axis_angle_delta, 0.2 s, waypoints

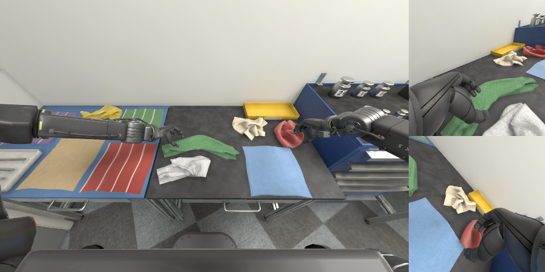R 496 -409 953, 0 0 -100, 98 18 0, 44, tips 13 11 104, 18 67 105, 3 68 105, -11 68 102, -23 70 92. L 499 110 922, -10 -51 -85, -97 23 -2, 38, tips 13 -14 105, 20 -64 105, 5 -64 105, -8 -34 56, -18 -33 50. Base. Head 0 50. Camera 130 -1 1396, 64 0 -77, 0 -100 0

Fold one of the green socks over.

right position: 0.0 0.0 0.0; rotation: 0.28 0.94 0.19 0.1; gripper: 4.5; thumb: 0.0 0.0 0.0; index: 0.0 0.0 0.0; middle: 0.0 0.0 0.0; ring: 0.0 0.1 0.0; little: 0.0 0.0 0.0
left position: -0.3 -2.0 -0.2; rotation: 0.34 -0.18 -0.92 9.0; gripper: 3.6; thumb: 0.0 0.0 0.0; index: 0.0 0.1 0.0; middle: 0.0 0.1 0.0; ring: 0.0 0.0 -0.1; little: 0.0 0.1 0.0
base: 0.0 0.0 0.0
head: 0.1 0.0
